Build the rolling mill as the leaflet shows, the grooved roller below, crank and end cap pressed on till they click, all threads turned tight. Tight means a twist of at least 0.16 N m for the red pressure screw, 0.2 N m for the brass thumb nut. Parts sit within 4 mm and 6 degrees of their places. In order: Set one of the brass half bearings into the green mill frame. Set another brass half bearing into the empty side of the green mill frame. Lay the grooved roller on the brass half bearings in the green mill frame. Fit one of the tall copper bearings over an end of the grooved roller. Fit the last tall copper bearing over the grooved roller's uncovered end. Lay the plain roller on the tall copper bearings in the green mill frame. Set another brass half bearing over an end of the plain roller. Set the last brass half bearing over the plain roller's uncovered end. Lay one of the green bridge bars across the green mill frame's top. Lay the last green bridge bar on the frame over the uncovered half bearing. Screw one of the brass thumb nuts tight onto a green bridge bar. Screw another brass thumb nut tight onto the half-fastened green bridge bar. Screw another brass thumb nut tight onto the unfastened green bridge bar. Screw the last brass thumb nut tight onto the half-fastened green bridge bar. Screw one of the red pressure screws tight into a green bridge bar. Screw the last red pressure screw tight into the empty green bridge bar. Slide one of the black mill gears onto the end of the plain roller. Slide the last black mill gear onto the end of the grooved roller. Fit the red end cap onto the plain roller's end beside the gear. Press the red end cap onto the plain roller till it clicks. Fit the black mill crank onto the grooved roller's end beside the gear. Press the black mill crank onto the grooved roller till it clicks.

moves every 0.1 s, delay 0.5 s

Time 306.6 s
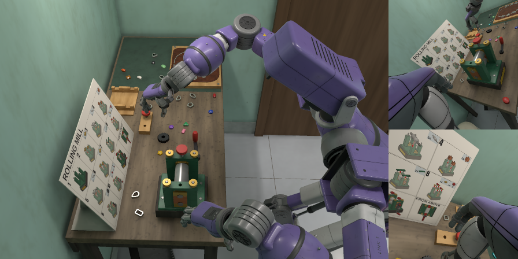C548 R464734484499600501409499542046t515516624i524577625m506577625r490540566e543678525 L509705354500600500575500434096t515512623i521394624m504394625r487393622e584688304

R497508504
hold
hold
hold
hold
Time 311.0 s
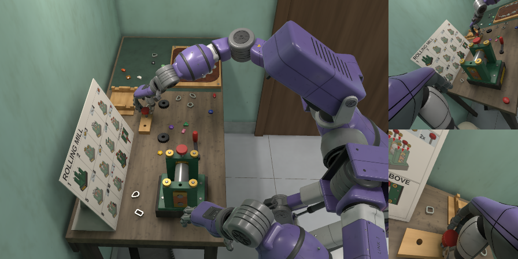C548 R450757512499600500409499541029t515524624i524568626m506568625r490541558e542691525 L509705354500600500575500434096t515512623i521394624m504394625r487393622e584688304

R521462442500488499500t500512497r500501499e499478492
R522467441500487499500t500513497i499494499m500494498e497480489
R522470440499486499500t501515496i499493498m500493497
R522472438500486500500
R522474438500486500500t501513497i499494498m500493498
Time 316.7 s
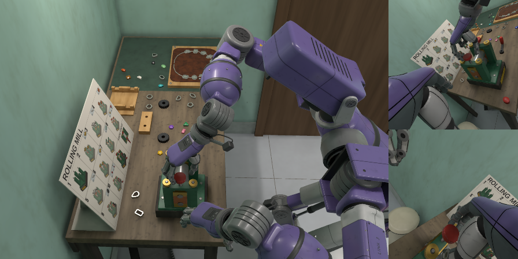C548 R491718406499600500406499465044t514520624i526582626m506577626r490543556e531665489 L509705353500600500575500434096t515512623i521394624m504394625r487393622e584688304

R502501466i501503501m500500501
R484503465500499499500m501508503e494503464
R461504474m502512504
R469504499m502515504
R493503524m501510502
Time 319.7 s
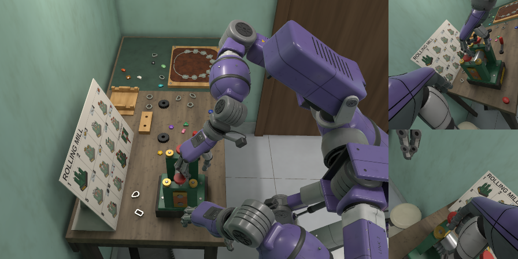C548 R500719408500600500406500466039t515518624i523571625m505573625r490540566e532663491 L509705354500600500575500434096t515512623i521394624m504394625r487393622e584688304

R501499514
R498500512
R498501505m499498499
hold
hold
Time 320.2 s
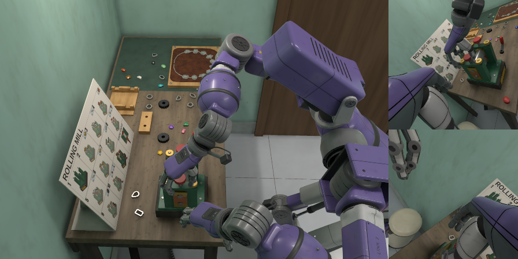C548 R490720395501600501406501465044t515518624i524576626m507579626r490540566e530666478 L509706353500600500575500434096t515512623i521394624m504394625r487393622e584688304

hold
hold
R506500510
R510499520
R504499527
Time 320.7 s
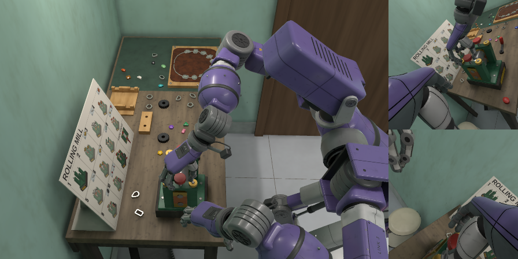C548 R490720399501600500406501465042t515518624i524576626m506576625r490540566e530666482 L509705353500600500575500434096t515512623i521394624m504394625r487393622e584688304

R500500530e505499527
R516501529i498492499m500494499e508495528
R534501521i498488499m500499500e509492524
R529501499i499486499e503494502
R509499478i500494499e497495480
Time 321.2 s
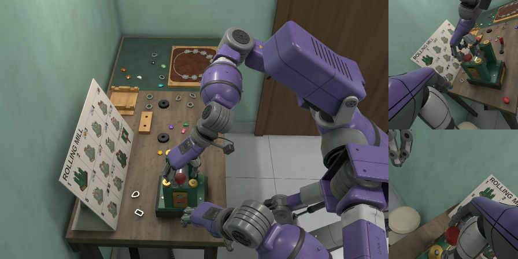C548 R492719403500600500406500465045t515518624i524577626m506580626r490540566e531666486 L509705353500600500575500434096t515512623i521394624m504394625r487393622e584688304

R502500466i500501500
R502500465
R484502465i501505501m501508502
R461504471m502511503
R464504484m502514504
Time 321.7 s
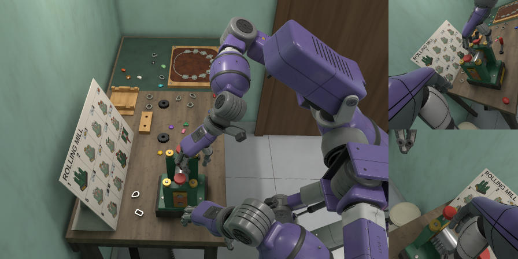C548 R500719413500600500406500465041t515518624i523574625m506575625r490540566e534664497 L509705354500600500575500434096t515512623i521394624m504394625r487393622e584688304

R484503496m501508502
R499500507m499500500
R502499516m499497499e502496516
R504500519
R507500520
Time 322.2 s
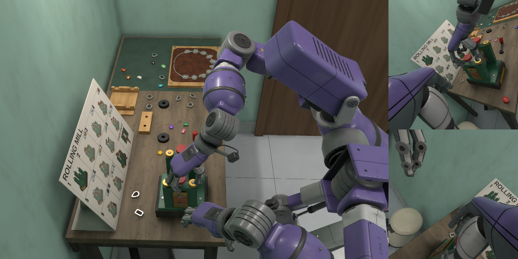C548 R491719396501600501406501465042t515518624i524576625m506575625r490540566e530665480 L509705353500600500575500434096t515512623i521394624m504394625r487393622e584688304

R503500525
R500500532m500496500
R514501532i499495500m500494499e508497532
R532501524i498489500m500498500e510491526
R529501504i499486499
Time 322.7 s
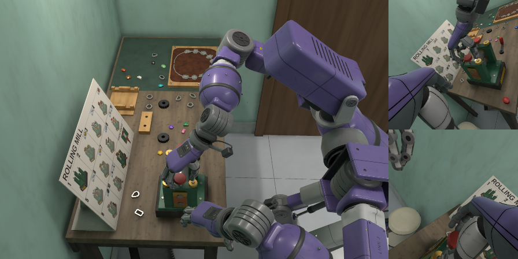C548 R491720401500600500406500465043t515518624i524576625m506577625r490540566e530665483 L509705354500600500575500434096t515512623i521394624m504394625r487393622e584688304

R512499487i500493499
R502500478i500501500m500501500
R503501477
R506501475m500501500
R502501471i500504500
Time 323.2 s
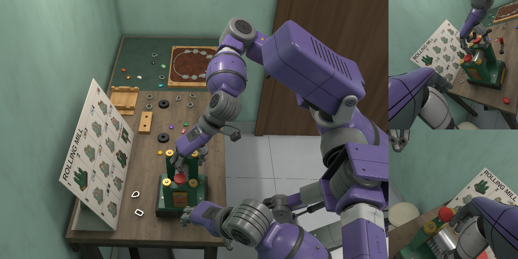C548 R499720414500600500406500465043t515518624i524577626m506575625r490540566e533664497 L509705354500600500575500434096t515512623i521394624m504394625r487393622e584688304

R481503472i500501500m502509502
R462503477m501509503e495508474
R466502487m501510502
R484500495m500502500
R495500506m500498499
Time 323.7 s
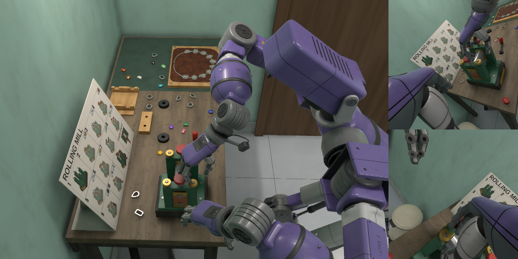C548 R501719405500600500406500466039t515518624i524575625m505569623r490540566e532663489 L509705354500600500575500434096t515512623i521394624m504394625r487393622e584688304

R498500515
R503500520m499498500
R508500521
R504499525
R500500531m500496499
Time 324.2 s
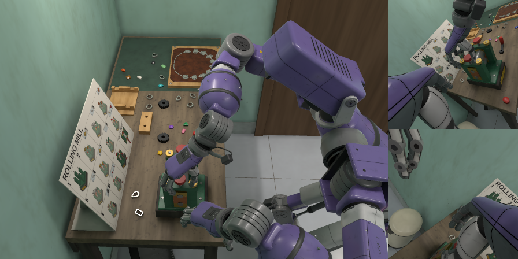C548 R490720395501600501406501465044t515518624i523576625m507579626r490540566e530666478 L509705353500600500575500434096t515512623i521394624m504394625r487393622e584688304

R514501532i499494500m500494499e508496531
R531501525i498489499e510491526
R529500505i499486499m500499500
R512500487i500494499m500501500
R503501478i500501500m500501500
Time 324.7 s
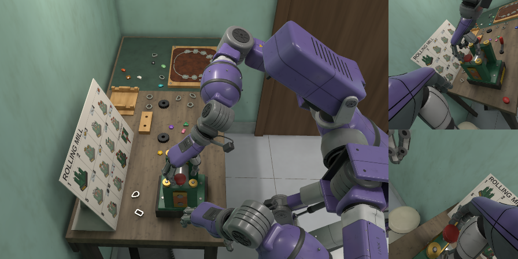C548 R491719406500600500407500464048t515518624i525583626m506579626r490540566e531666488 L509705353500600500575500434096t515512623i521394624m504394625r487393622e584688304

R503501477
R506500474
R503502470i501505501
R482504471i500501500m502507502e495504472
R463504477m502508503e495507473
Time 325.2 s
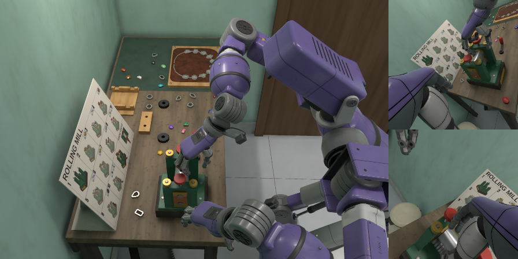C548 R500720410500600500406500465041t515518624i523573625m506576625r490540566e533664495 L509705353500600500575500434096t515512623i521394624m504394625r487393622e584688304

R468502488m501509503e496508484
R486501496m500502500
Rm499499499
Rm499497499
R499500501
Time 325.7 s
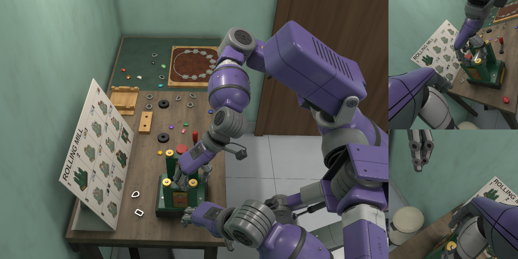C548 R497719397500600501406500465041t515518624i524576625m507574625r490540566e531664483 L509705353500600500575500434096t515512623i521394624m504394625r487393622e584688304

R497500508
R495500516t500503500i500498500m500498500
R495501518499500502500t500508500i500493500m500492500
R496502515499500503500t500512500i500489500m500488500
Rt500504500i500495501m500496500
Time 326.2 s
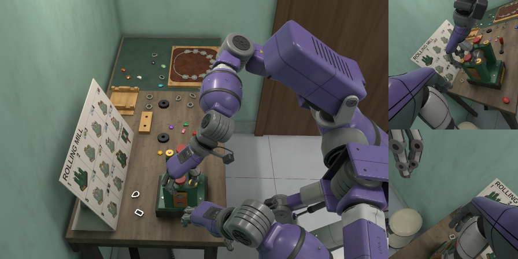C548 R491720396501600500406501465043t515518624i523576625m506576625r490540566e530666478 L509705354500600500575500434096t515512623i521394624m504394625r487393622e584688304

R499501503500500501500t500508498i500499499m500497498r500500499
Rt500520493i499494497m499491495r500500497
Rt501532487i498487495m499485493
R499500502500502500500t500530488r500500497
R498500501500508500500t500530488i498485496m500483494r500500497
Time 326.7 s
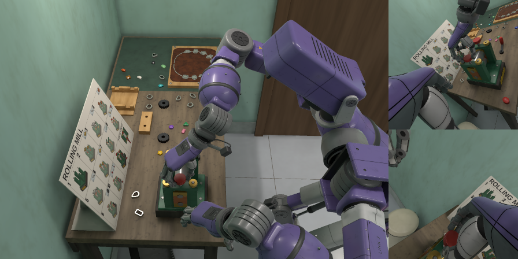C548 R489720402498600499407498465029t517525625i524568625m506570626r490540566e530666485 L509705354500600500575500434096t515512623i521394624m504394625r487393622e584688304

R498500501500516500500e502492487
R498500502500520500500r500500497
R498500502501521500500i498487496
R498500502501522500500m499482493r500501497
R498500503501521501500
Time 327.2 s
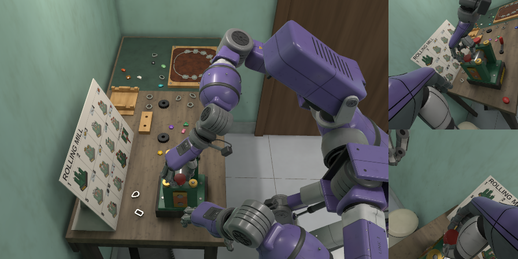C548 R489720402497600499406497465026t517528623i523568624m506570625r490541563e530667486 L509705353500600500575500434096t515512623i521394624m504394625r487393622e584688304

R499500503501516501500t506531488r500501498
R499500503501512500500
R499500504500509500500
R500500501500497500500t509531488m497481493r500501499
hold
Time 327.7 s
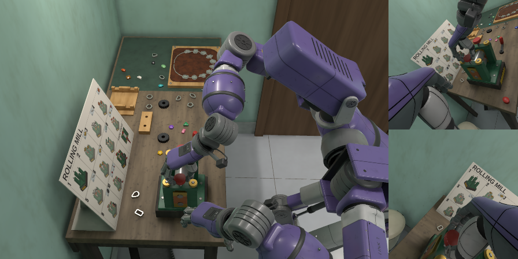C548 R489720402497600500400497499026t512527623i524566624m508571625r490541558e531664477 L509705353500600500575500434096t515512623i521394624m504394625r487393622e584688304

hold
hold
hold
R500500500500500500500
hold
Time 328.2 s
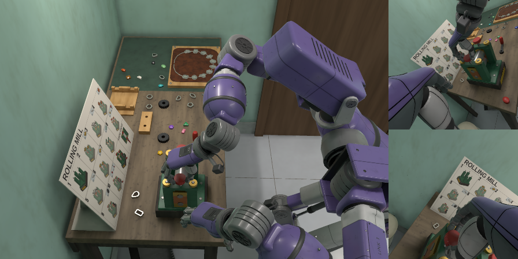C548 R489720401497600500400497507026t512527624i524566624m507571625r490542556e531664473 L509705353500600500575500434096t515512623i521394624m504394625r487393622e584688304

Rt509531488
hold
Rt506519494i499493498m500488496
Rt501503500i500499500m500498500
Rt500499500i500501500m500501500
Rt500499500i500502500m500501500
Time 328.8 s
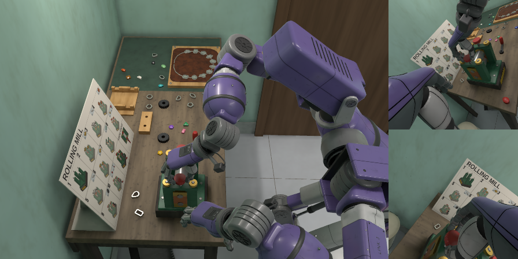C548 R489720401497600500400497506026t512527624i524566624m506570625r490543556e531664474 L509705354500600500575500434096t515512623i521394624m504394625r487393622e584688304

Rt500499500i500502500m500502500
Rt500498500i500502500m500502500
Rt501491500i500508501m500507500r500499503
Rt502492500i500508501m500506500r500498506
Rt502494500i500505500m500502499r500498508
Rt502498500i500501500m500499500
R500495501t501496500i500504500m500502500r500500504
R500483502500501500500t501495500i500506500m500505500
R499474506m500504500r500500502
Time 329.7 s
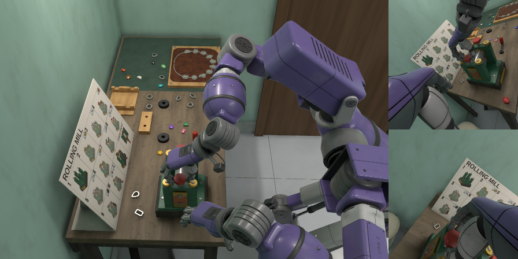C548 R489720401497600500400497506033t512524624i524570625m506574626r490543556e531664474 L509705354500600500575500434096t515512623i521394624m504394625r487393622e584688304

R498474514500501500500
R496480526500502500500
R492488541500503500500e505494535
R490497553500503500500e507497545
R489504562500503499500e509502553
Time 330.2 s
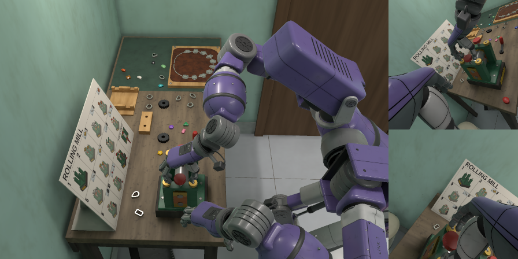C548 R489717402497600500400497507051t515514624i524580625m506580625r490541565e531663474 L509705354500600500575500434096t515512623i521394624m504394625r487393622e584688304

R489509566500504499500e510508553
R489513565500505499500e512512551
R489516566501505499500e515514549
R489519566501505500500e517516546
R489521564500505500500e519517542
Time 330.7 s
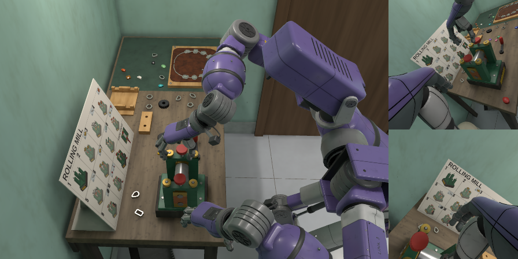C548 R486709418497600500401497511055t515512624i524582625m506582625r490540566e534659488 L509705353500600500575500434096t515512623i521394624m504394625r487393622e584689304

R489521563500506499500e520517538
R489523563500506499500e521520536
R490524561500506500500e521518531
R489527563500506500500
R490526560500505500500
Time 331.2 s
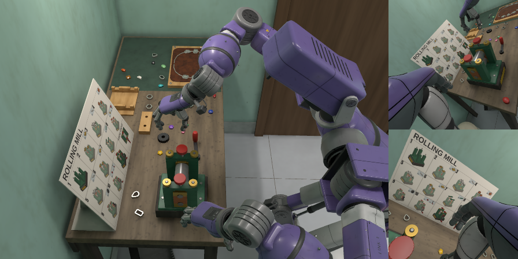C548 R481716452498600500402498519055t515512624i524582625m506582625r490540566e541665515 L509705354500600500575500434096t515512623i521394624m504394625r487393622e584688304

R490529560500505499500
R490531560501505499500e517516517
R490533559501505500500e514514513
R490534557500505500500e510515510
R491538554500505500500e506517506
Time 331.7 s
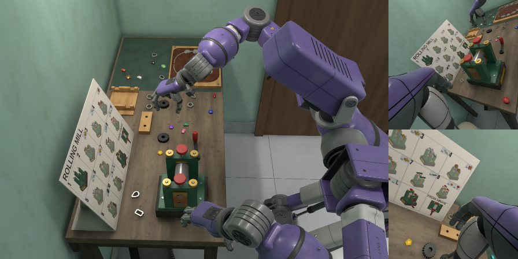C548 R475728485498600500404499529055t515512624i524582625m506582625r490540566e552675533 L509705354500600500575500434096t515512623i521394624m504394625r487393622e584689304

R491540549500504501500e504516504
R493541541500503500500
R495537528500502500500
R497528514
R499515505
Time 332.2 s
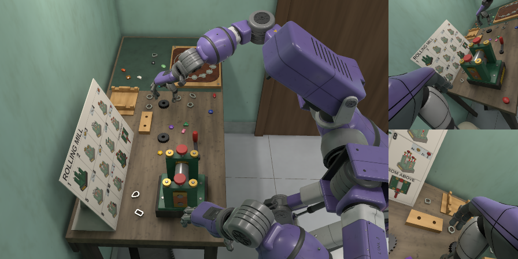C548 R471743513500600500407500536055t515512624i524582625m506582625r490540566e560684541 L509705353500600500575500434096t515512623i521394624m504394625r487393622e584689304

hold
hold
hold
R499501499
R497503499
